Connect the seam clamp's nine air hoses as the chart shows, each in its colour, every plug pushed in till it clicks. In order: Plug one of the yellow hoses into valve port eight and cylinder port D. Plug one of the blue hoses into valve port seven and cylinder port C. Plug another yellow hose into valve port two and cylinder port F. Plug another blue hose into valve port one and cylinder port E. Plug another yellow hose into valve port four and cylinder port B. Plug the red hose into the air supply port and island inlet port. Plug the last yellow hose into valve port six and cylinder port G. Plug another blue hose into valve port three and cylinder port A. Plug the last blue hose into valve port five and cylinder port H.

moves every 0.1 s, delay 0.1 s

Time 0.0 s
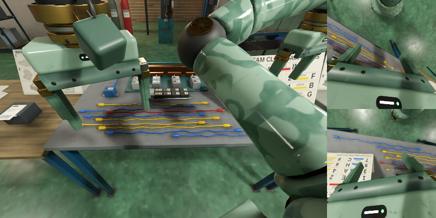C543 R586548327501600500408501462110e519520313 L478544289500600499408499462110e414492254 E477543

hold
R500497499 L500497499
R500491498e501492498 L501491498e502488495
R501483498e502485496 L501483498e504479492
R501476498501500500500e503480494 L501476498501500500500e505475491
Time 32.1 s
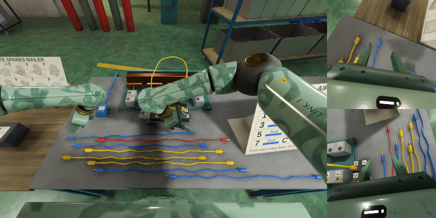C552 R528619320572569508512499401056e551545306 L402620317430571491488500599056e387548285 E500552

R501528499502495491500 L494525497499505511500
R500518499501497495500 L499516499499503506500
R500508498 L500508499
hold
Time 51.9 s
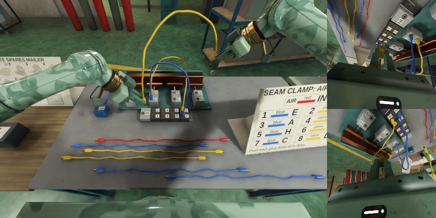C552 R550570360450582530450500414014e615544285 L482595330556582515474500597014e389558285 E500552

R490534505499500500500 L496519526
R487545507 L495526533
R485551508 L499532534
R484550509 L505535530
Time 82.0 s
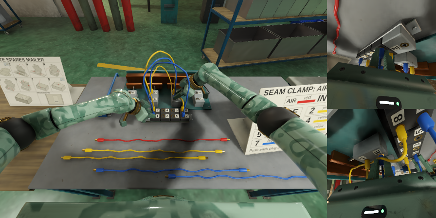C552 R517625367445582516474501403014e581575294 L489632341550581529450500587014e401575286 E500552

R500507499
R500509499
R500510499
R500511499
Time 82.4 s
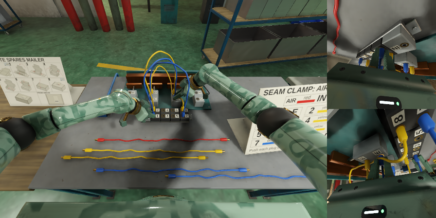C552 R517626367444581516474501403014e581576294 L489632341550581529450500587014e401575286 E500552

R500513499
R500515499
R500501501500500500500
R500501500499500499500
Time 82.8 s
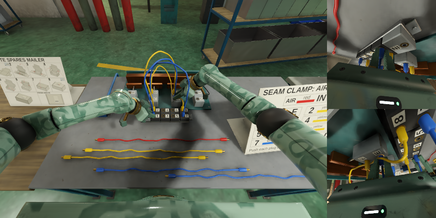C552 R517626367443580516474501403014e581576295 L489633341550581529450499587014e401575286 E500552

hold
hold
hold
hold
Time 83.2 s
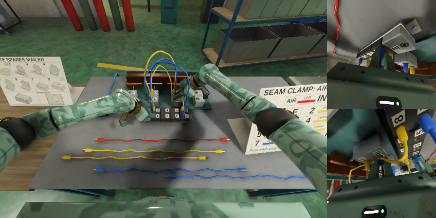C552 R517626367443581516474501403014e581576294 L489632341550581529450500587014e401575286 E500552

R500501500500500499513 L500501501500500500513
hold
hold
R500500499
L499498499
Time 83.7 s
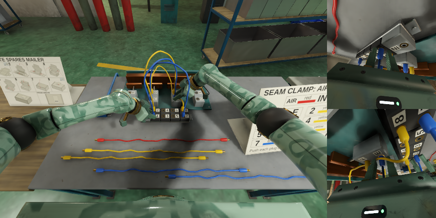C552 R517626367444581516474501403027e581576294 L489633341551581529450500587027e401575285 E500552

R505494498 L495493496
R512486497 L489486493
R520471502 L488470484
R526459509499500499500 L489455474500500501500
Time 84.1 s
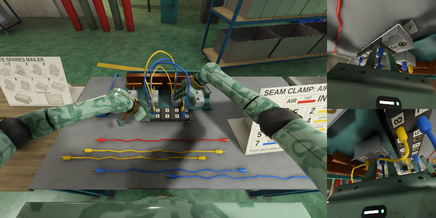C552 R519623366444581516474501403027e584575293 L486630339551581529450500587027e398574284 E500552

R528460504497498492500 L485456467496502507500
R526471489494497483500 L478468463492506515500
R522487471493496476500 L471484466489508522500
R519502456494496473500 L465498472487509525500
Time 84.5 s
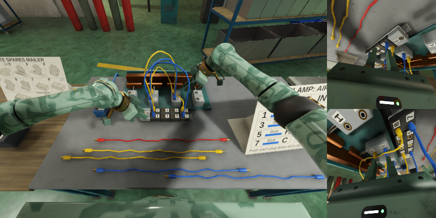C552 R531608366454588511476500403027e590565296 L479613327543587523453499588027e390562284 E500552

R518510449494495472500 L462506476487509526500
R517512446493495472500 L460508478488510527500
R516511446494495472500 L460508479490510528500
R516511446494495471500 L460507480491510528500
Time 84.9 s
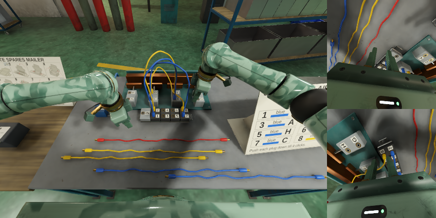C552 R538611346492600502482501402027e596559296 L463614316509599504466500594027e390553288 E500552

R517510446494496471500 L459506480492509529500
R517509446495496471529 L459505481493509529529
R516508447496495471500 L460505482494509529500
R516508447496495471500 L461505482495510529500
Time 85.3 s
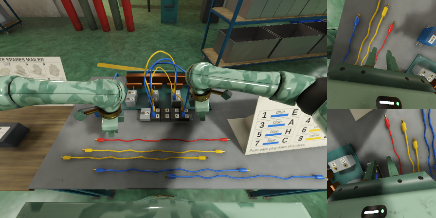C552 R546615324533594497489501401045e594552299 L446617308469595495480499598042e395546292 E500552

R516510449496496471500 L462508483496510529500
R515514453497496471500 L465511485497509529500
R512522466498497475500 L473519490498507525500
R508530481499497481500 L483528495499506520500
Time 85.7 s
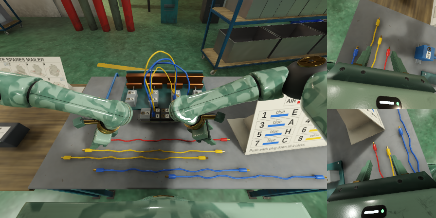C552 R553619303569572497496500400056e578545305 L430621301433574497494499600056e404543298 E500552

R504528491499498488500e474526499 L492527498499504513500
R501519497500499493500 L498518499500503507500
R500509498 L500509499
R500503499 L500503499500500501500
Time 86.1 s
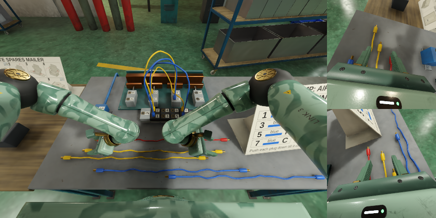C552 R555630298582557499499500400056e565553305 L425631299419558501501500600056e415551302 E500552

hold
R500500500
R500500499500500500473 L500500500500500500470
R504502499 L496502500500501500500e493506496
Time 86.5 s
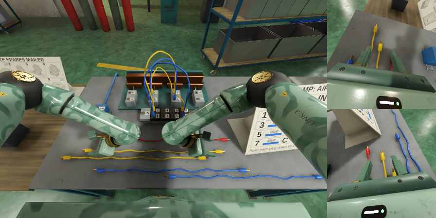C552 R555631298583556499499500400056e565554305 L425632299418557501501500600056e415552302 E500552

R510505499 L490505499e488507494
R515508499500500501500 L485508499500501499500
R518511499 L482510500500502500500
R517513499 L483512499500502500500
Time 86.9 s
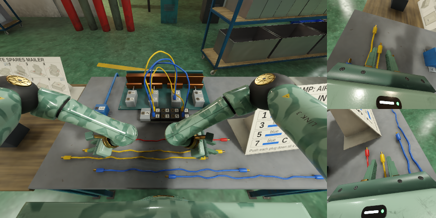C552 R559633298582557499499500400029e569556305 L421634300418557502502500600026e411554300 E500552

R515514499500501501500 L486514499
R510514499 L490513500
R505512500500500500500 L495512500
R502509500e503511496 L498509500
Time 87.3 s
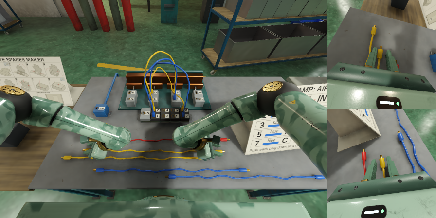C552 R565639297582558498498500400029e575561302 L415639300418557503504500600026e406559297 E500552

R501505500 L499505500
R500503499 L500502500
hold
hold
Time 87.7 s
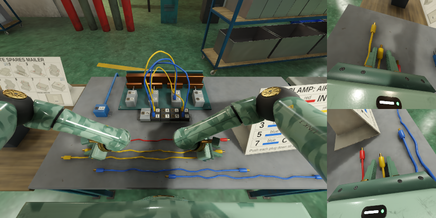C552 R565641297582557498498499400029e576563301 L414642300418557503504500600026e406561296 E500552

R500501500500500501471 L500501499500500500474
hold
hold
L500501501
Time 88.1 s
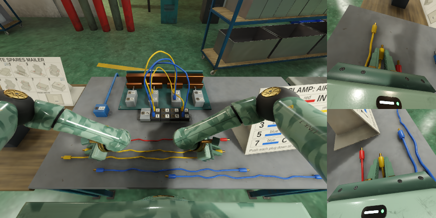C552 R565641298582557498498500400014e576563302 L414642300418557503504500600014e406561296 E500552

R500498500 L500498501
R499490500 L501490501
R498476500 L503476500
R496459500 L505458499500500499500e496467506
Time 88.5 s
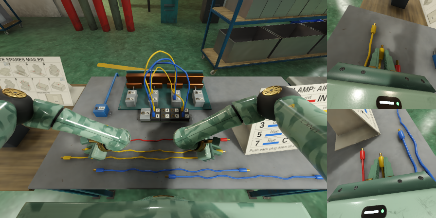C552 R565640297582558498498499400014e576562302 L414640299418557503504500600014e406559296 E500552

R493449502500502504500 L509448501500499496500e491456504
R490449508501505513500 L515447506500495488500e481457495
R490456513501508520500 L521455511500491480500
R490468516502510524500 L524467515501489475500
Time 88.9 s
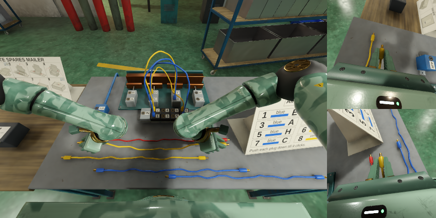C552 R562621299576565497495500400014e581545304 L419621301424565502502499600014e401543297 E500552

R488478518503510526500e549499480 L524477517502489474500
R488483519504510527500 L524484517503489473500
R490486519506510527500 L524487517504489473500
R490488519507510527500 L524488518506489473500
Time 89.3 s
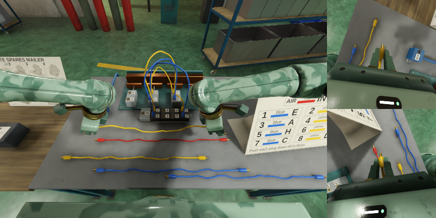C552 R557610306545589491481500402014e600541297 L429610307454588493485500599014e389538289 E500552

R489488520508510526500 L524489519507489473500
R489488521509510526500 L525488520508489473500
R489488521510510526500 L525487520509489473500
R490487521511510526500 L524487520511490473500
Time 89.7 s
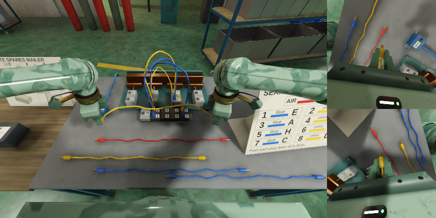C552 R552605315508600497466500406014e614546286 L440605315492600497469500595014e382541281 E500552

R490487521512510525500 L524486521512489474500
R490486522513509525500 L523485521512489475500
R491486521513509523500 L522486521512490477500
R493487519511508520500 L518487518512491480500
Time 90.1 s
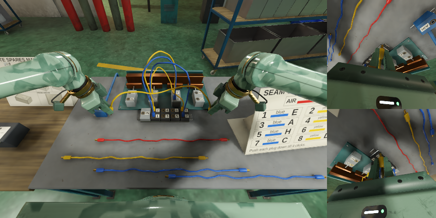C552 R548600323476596513454500411014e623551275 L449600323524596512455500590014e376545274 E500552

R494490515509507516500 L514489514510493484500
R496493509507504510500 L509492509507495489500
R497496504504502506500 L505496505504497494500
L502498502
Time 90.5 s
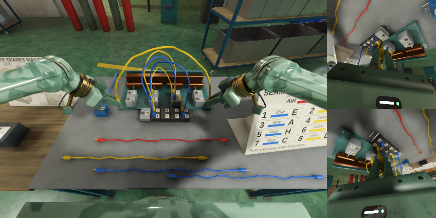C552 R545595330454583531444500417014e627554268 L456595330546583531445500583014e374548269 E500552

R500500501
hold
hold
hold
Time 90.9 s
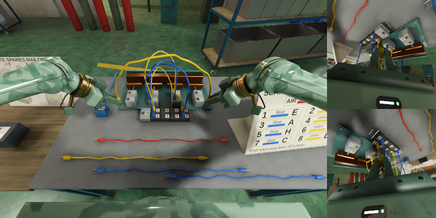C552 R545595331452582532444499417014e627554268 L457595331547582532444500583014e373548269 E500552

R499500499501501500500 L500500501
R492501499501505500500 L496500508500499499500
R484504498500511500500 L491499518500497499500
R473508497499518500500 L485498532500495500500
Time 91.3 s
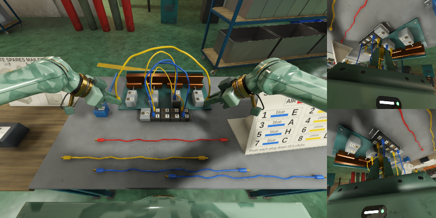C552 R544595331453582534441500419014e627555268 L456595333547582532443500582014e373548269 E500552

R465511496499524500500 L480497543500494500500
R460512495500527500500 L477498548500493500500
R459511494500528500500 L477499549501492500500
R459511494500528500500 L482505549501493500500
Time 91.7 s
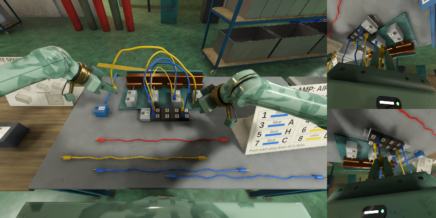C552 R530600330467582547418500442014e616561280 L449595349545582535437501578014e377549274 E500552

R460512494500529500500 L489513548501494500500
R460512493499529500500 L501526542501495500500
R461512493500528501500 L511535534
R462513495500528500500 L516537525501498501500
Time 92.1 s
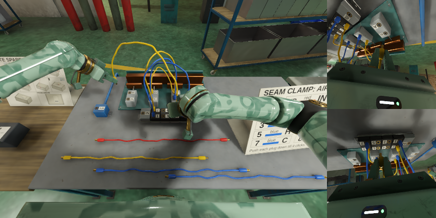C552 R513605327489582556402500481014e591568295 L444601369542582539431501572014e386553284 E500552

R465515501500527500500 L517534518
R476519518500522500500 L514528513
R489523535500516501500 L510523509
R502522542500509501500 L507516505
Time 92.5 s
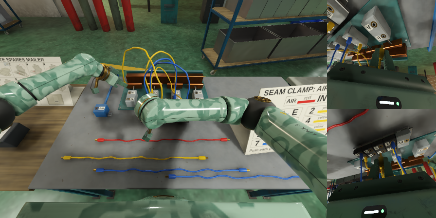C552 R499612330512582557402501519014e565571299 L451615378541582540430501571014e398560291 E500552

R509519540 L503510501e504502502
R510516533 L501504499
R509513525
R506511514
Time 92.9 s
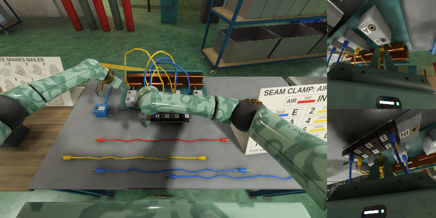C552 R500620346516582555404501527014e561573299 L452620379541582541430500571014e400562292 E500552

R503508505
R501504501
R501501500
hold
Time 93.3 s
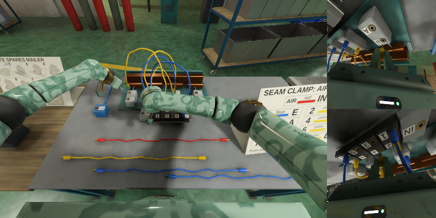C552 R501624350516582556404500527014e562573298 L452620379541582541430500571014e400562292 E500552

hold
hold
hold
R500501500 L500501499
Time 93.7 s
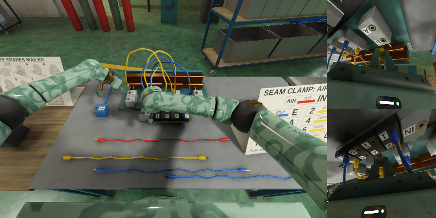C552 R501624350516582556404500527014e562573298 L452620379541582541430500571014e400562292 E500552

R500503500 L500503500
R500504500 L500505500
R500503500 L500505500
R500504499 L500505499
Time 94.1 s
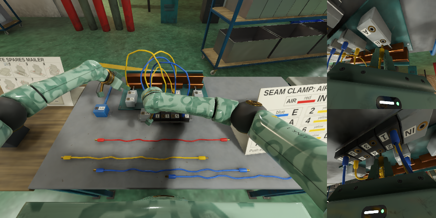C552 R501626350516582555404500527014e562574298 L452622379541582540430500571014e401563292 E500552

R500504499 L500505499
R500505500 L500505499
R500505500 L500505500
R500505499 L500505500
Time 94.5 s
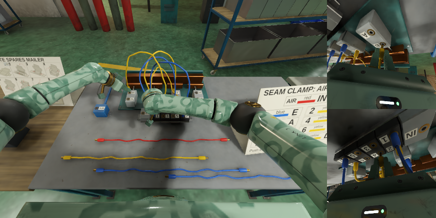C552 R501628350516582555404500527014e561575298 L452624379541582540430500571014e401564292 E500552

R500506498 L500505499
R500508498 L500506499
R500510498 L500508500
R500509497 L500508500
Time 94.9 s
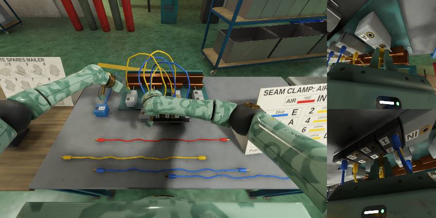C552 R501629351516581557404500527014e561575298 L452626380541581541429500571014e402565292 E500552

R500508497 L500508500
R500510497 L500509499
R500512497 L500511499
R500514497 L500513500
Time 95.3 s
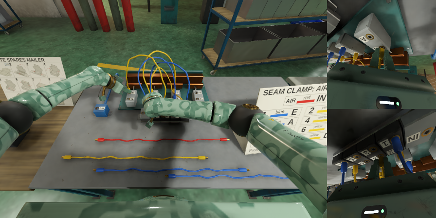C552 R501630351516580558404500527014e561576298 L452627380541581542429500571014e402566292 E500552

R500516497 L500515500
R500515497 L500515500
R500501501500500500500 L500501501499500501500
L500501500
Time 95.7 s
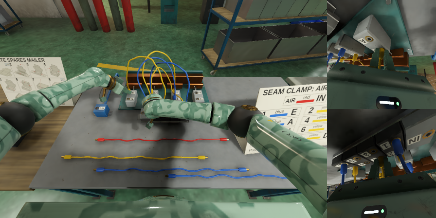C552 R501632352516579559404500527014e560577298 L452629380542581542429500571014e403567293 E500552

hold
R500501501
hold
hold
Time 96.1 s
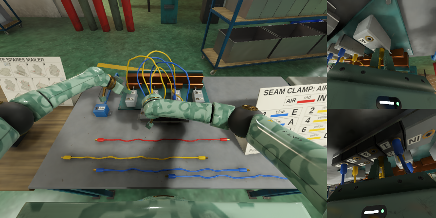C552 R501631351516580558404500526014e560577297 L452628380541581541429500571014e403567292 E500552

R500500500
hold
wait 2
R500500501500500500513 L500501500500500500513
hold
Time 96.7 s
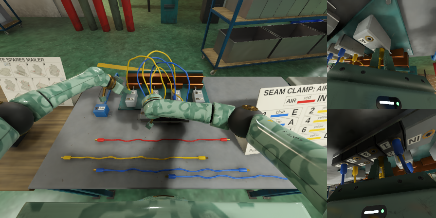C552 R501631351516580558404500526014e560577297 L452629379541581541429500571019e403566292 E500552

hold
hold
R500498498 L499497498
R498492492 L495491494499500500500
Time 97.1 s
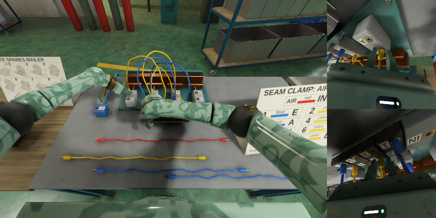C552 R501631351516580558404500526027e560577297 L452629379541581541429500571027e403567291 E500552

R495484483 L489483489
R491474468499500500500 L482468482
R488467454498500500500e498502499 L478455477
R489463446498498501500e497501499 L476447476499501501500
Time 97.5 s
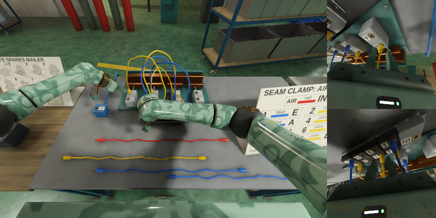C552 R499623341515580558403500526027e561577296 L446619374541582541429500571027e395563288 E500552

R495464448498493500500 L478448474497502503500
R512469464498484500500 L483460468492506508500
R528475481498476500500 L487476461488510513500
R539482495499472499500 L494493461485512517500
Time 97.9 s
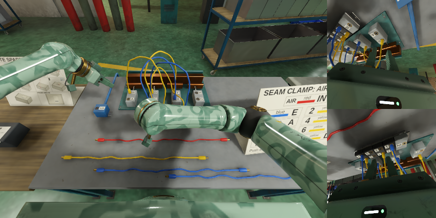C552 R500609323504582557400499509027e566577296 L438600362536587533433500574027e383551281 E500552

R542487503500471499500 L498506464484512519500
R542488506500471500500 L500514466484512520500
R542488506500470500500 L500516466485513521500
R543488505501470500500 L500516467487513522500
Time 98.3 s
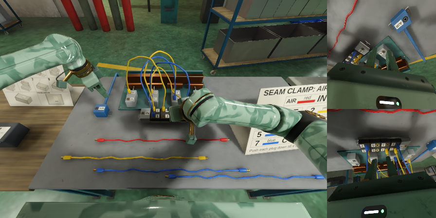C552 R517603323480582553406499467027e595574289 L436603346514599508447500585027e384546283 E500552

R543488504501471500500 L500515468488513523500
R541491502498472498500 L499515468489513523500
R538496500495473494500 L499515469490512523500
R532502496491476489500 L499514469491512524500
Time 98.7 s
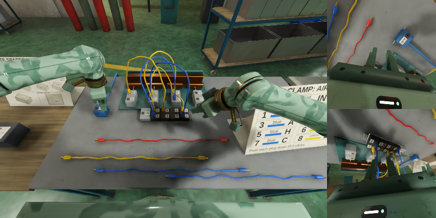C552 R535599325462584539428499431027e619564274 L436609333481598493464500593027e390543289 E500552

R527508493488479485500 L499514470492513525529
R524512492487482481500 L499514471493513525500
R521515490487484478500 L500515472494512524500
R518516489488486476500 L500517475496512524500
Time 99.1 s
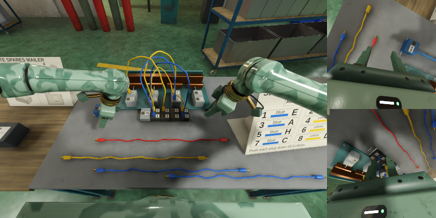C552 R547602322475596513452499413027e622557274 L435615320446584490482500598056e401542297 E500552

R516516490489487474500 L499521478497512524500
R515516490490488473500 L499527485498510520500
R514515490491489472500 L499530492499507514500
R514515491492489472500 L499524497500505509500
